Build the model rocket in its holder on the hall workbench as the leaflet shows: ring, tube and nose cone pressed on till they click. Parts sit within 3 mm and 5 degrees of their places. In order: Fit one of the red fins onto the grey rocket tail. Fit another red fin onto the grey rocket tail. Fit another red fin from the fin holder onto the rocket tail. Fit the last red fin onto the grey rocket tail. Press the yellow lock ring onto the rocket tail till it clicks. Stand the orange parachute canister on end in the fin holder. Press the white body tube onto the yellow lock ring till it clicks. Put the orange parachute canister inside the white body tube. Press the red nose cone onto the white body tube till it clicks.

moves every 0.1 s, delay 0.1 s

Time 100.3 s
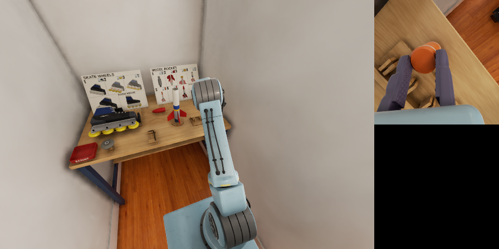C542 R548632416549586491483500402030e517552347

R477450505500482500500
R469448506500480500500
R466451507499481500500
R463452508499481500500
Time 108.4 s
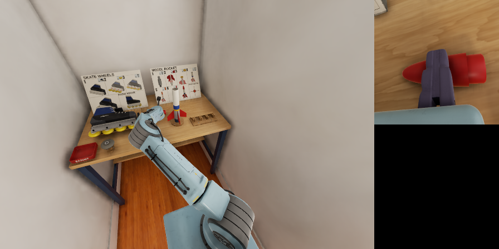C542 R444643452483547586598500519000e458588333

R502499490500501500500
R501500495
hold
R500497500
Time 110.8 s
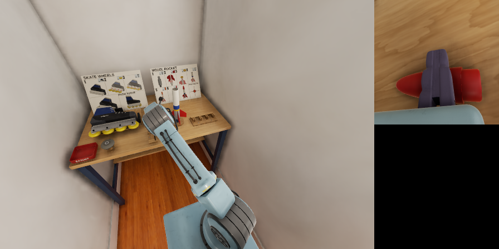C542 R446645451488557581599505511000e472577341

R501497479
R501496479
R501496479
R501497482
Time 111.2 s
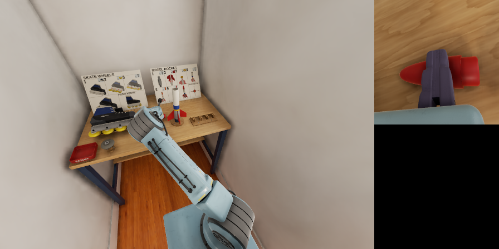C542 R446643442488557581599506511000e463575330

R501499486
R501501491
R501501495
hold
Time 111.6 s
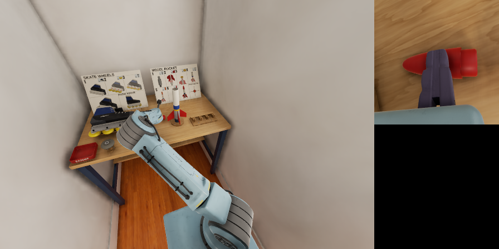C542 R446642436488557581599506511000e458574323

R501499499
R501495500
R501491500
R501489500
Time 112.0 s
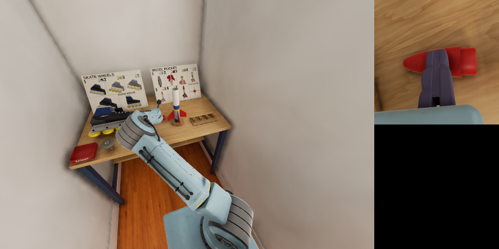C542 R446641435488557581599505511000e459573322

hold
R500498500
hold
hold
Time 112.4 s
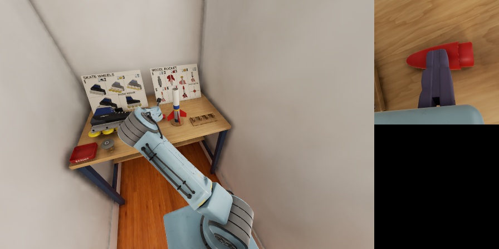C542 R446638435488557581599506511000e461570323

hold
hold
R507497501498512505524
R515494502496524509500e530478518
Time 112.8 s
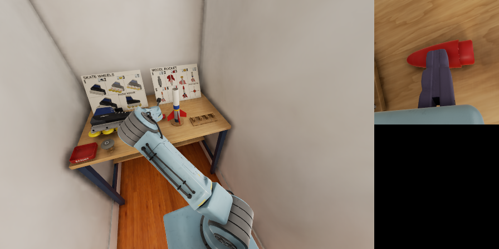C542 R446638435488557581599506511000e461570323

R517491503495529511534e528484518
R512497501493530512500e518496516
R508500500493532513519
R502501498493533513500
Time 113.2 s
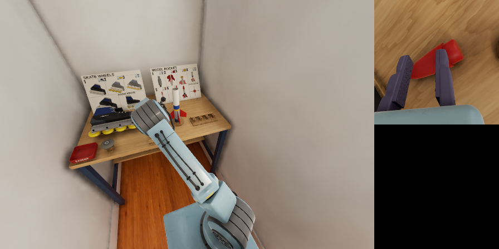C542 R452636436511563577593521470034e471564330

R495504494493533513514
R492506490493535514500
R492507487493536514500
R493508484493536514500
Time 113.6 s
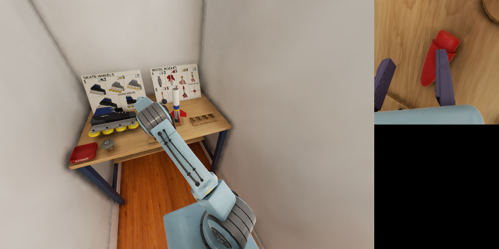C542 R451637434531576558560531427055e471571336

R495510487494533513500
R498512493495525510500
R500510497496516506500
R501505499498508502500
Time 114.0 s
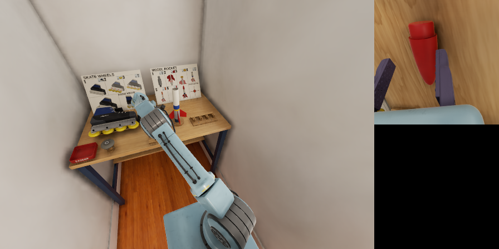C542 R449641429537587534514531406055e470582342

hold
R500500500500500500500
hold
R501504502
R502511506
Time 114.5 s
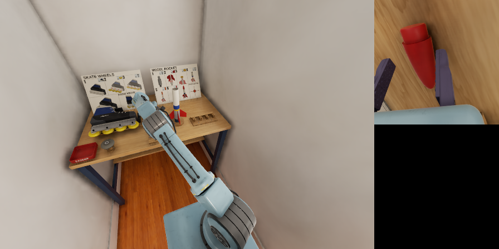C542 R449642429537588529507529405055e470585344

R502517509
R501518509
R501512507
R501505504
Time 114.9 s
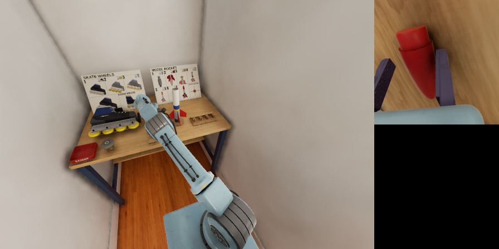C542 R450648432537588529507529405055e471591347

R500501501
hold
R500500500500500500460
R500500500500500500460
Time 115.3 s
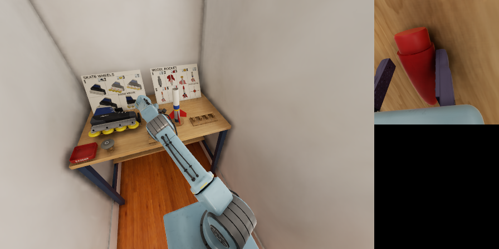C542 R450650433537588529507529405055e471593348

R500500500500500500460
R500500500500500500460
R500500499500500500461
hold
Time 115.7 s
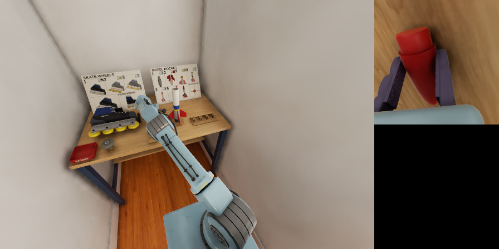C542 R450650433537588529507529405038e471593348

hold
hold
R499486500500500504500
R498469498500501509500
R497454491501502516500e513449486
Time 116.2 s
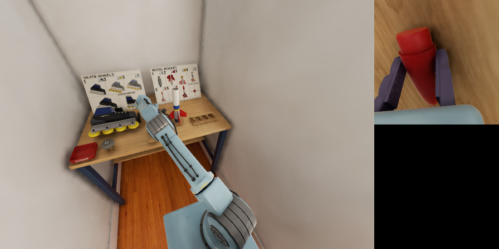C542 R450648432536589529506529405037e472590347

R496448485501502522500e520434479
R498443482502502526500e530430476
R502443483502503528500
R506444487501503529500
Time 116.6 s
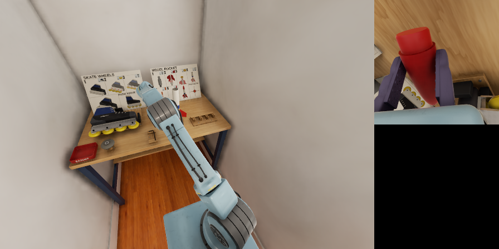C542 R448626427508595531494531405037e481565340

R511442493501503531500
R514441497501503532500
R516441500502503532500
R519442503502503533500
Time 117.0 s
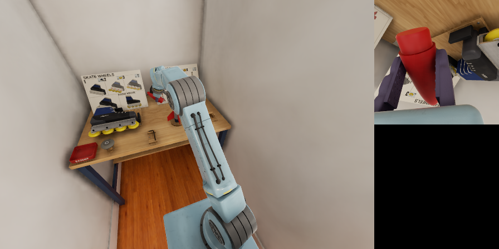C542 R452601423467588534477527407037e502544332

R524445506502503535500
R526459509502503535500e547489498
R529471511502503534500
R525485510501502530500
